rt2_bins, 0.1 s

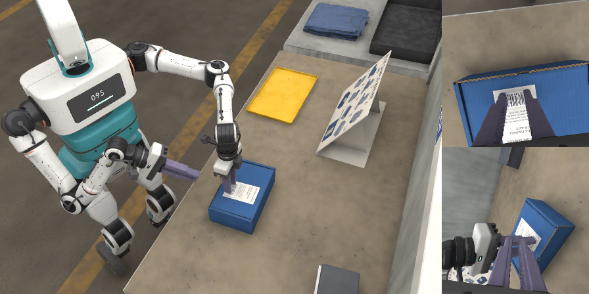R 520 68 221, 62 58 -53, -38 -37 -85, 12. L 561 181 98, 0 0 -100, -37 93 0, 30. Base. Camera 1181 -374 1187, -52 44 -73, 70 71 -7

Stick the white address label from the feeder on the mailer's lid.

0 128 128 128 128 128 128 151 126 129 139 128 128 128 116 128 128 128
